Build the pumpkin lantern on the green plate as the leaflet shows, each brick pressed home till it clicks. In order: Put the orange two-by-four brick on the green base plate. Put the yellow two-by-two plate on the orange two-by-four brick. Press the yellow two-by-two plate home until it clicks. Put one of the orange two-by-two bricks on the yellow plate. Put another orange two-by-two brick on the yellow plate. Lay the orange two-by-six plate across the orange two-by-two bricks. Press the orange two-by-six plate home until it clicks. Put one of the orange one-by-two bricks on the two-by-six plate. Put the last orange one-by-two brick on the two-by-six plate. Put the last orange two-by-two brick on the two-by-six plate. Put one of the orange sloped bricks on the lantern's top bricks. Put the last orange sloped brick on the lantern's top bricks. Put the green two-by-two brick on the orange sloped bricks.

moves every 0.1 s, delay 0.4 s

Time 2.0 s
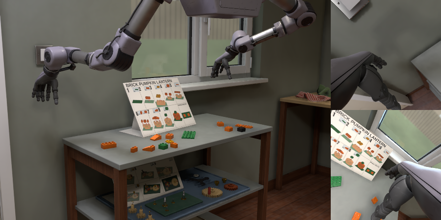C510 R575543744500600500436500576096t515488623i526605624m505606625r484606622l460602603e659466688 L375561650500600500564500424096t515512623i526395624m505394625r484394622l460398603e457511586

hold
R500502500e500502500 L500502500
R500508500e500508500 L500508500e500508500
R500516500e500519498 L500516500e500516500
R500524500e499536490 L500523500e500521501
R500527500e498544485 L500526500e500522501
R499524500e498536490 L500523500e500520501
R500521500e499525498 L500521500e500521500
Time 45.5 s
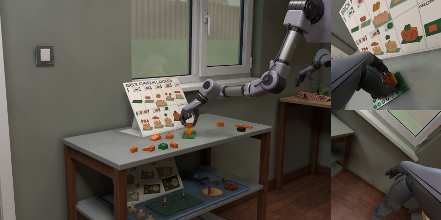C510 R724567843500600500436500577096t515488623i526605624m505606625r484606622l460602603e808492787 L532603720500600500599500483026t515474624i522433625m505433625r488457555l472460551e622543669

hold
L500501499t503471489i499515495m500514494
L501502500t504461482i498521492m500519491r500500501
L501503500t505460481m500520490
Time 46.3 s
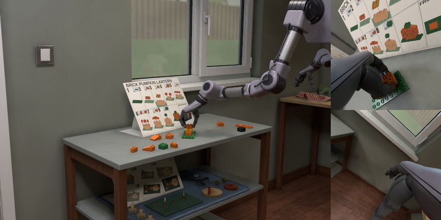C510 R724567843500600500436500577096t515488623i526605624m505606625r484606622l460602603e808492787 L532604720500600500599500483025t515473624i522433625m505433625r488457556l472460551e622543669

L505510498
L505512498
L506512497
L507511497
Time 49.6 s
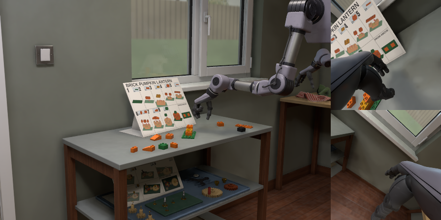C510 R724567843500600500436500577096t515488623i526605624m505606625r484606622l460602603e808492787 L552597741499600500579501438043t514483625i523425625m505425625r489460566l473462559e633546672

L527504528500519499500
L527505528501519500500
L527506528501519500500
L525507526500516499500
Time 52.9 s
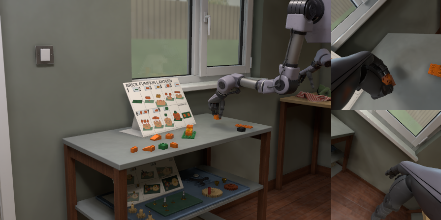C510 R724567843500600500436500577096t515488623i526605624m505606625r484606622l460602603e808491787 L573599760499600500537500407026t515474624i522433625m505433625r488458556l473461552e642547685

L472495465500481501500
L471495465499481501500
L471496464499480500500
L471498464500480500500
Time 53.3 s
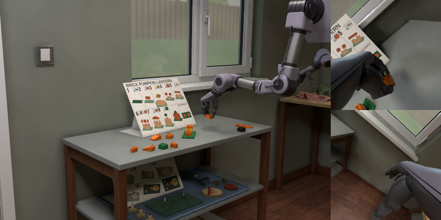C510 R724567843500600500436500577096t515488623i526605624m505606625r484606622l460602603e808491787 L560595744500600500562500422026t515474624i522433625m505433626r488457555l472460551e635547671

L470500462500480500500
L471502463499481500500
L470506464499482501500
L473512466500483501500
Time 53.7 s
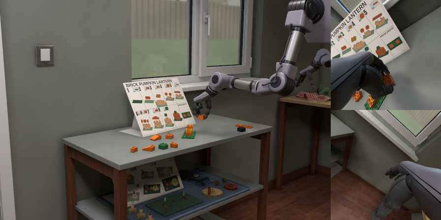C510 R724567843500600500436500577096t515488623i526605624m505606625r484606622l460602603e808491787 L548593728500600500582500443026t515474624i522433625m505433626r488457555l472460551e629544660

L482517477500487500500
L491519488500491500500
L497512497500495501500
L500505500
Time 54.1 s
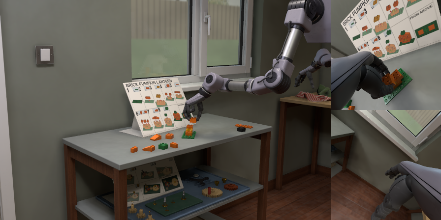C510 R724567843500600500436500577096t515488623i526605624m505606625r484606622l460602603e808491787 L535594712500600500595500469026t515474624i522433625m505433626r488457555l472460551e621539653

L500501500499500500500
Lt502476492m500512495
hold
hold
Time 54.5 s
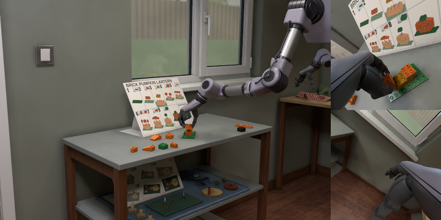C510 R724567843500600500436500577096t515488623i526605624m505606625r484606622l460602603e808492787 L530601706500600501599500483026t515474624i522433625m505433626r488457555l472460551e620539654

L501502500500501500500
L501505499500502500500
L500506499
L500505499
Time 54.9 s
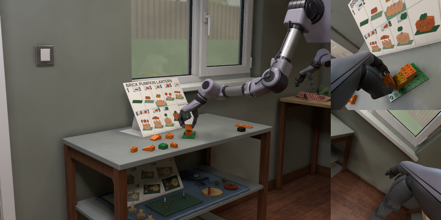C510 R724567843500600500436500577096t515488623i526605624m505606625r484606622l460602603e808492787 L530601706500600500599500483026t515474624i522433625m505433625r488457555l472460551e620539655

L500504500
L500503500
L500501501
hold
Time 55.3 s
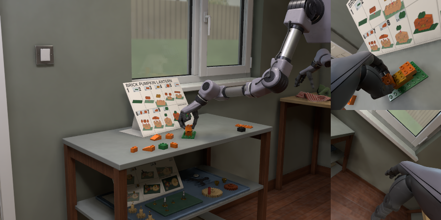C510 R724567843500600500436500577096t515488623i526605624m505606625r484606622l460602603e808492787 L530603705500600500598500481026t515474624i522433625m505433625r488457555l472460551e620539655

L500500501
L500501501t504471490i499515495m500515494
L500502500t505461483i498520493m500520491
L501503499t505459481i498521492m500521490
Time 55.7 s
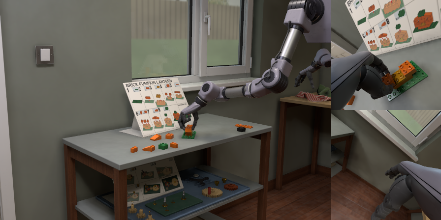C510 R724567843500600500436500577096t515488623i526605624m505606625r484606622l460602603e808492787 L530604705500600500598500481026t515474624i522433625m505433625r488457555l472460551e620540655

L502504499t506458481i498522492m500522490
L502506499
L503508499
L504509499
